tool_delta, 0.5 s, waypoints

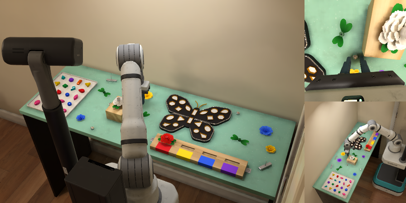R -130 1234 1407, 1 100 0, -97 1 26, 27. Base. Camera 1267, -4 66 75, 100 5 0

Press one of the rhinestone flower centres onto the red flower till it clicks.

R502500516 B500500500
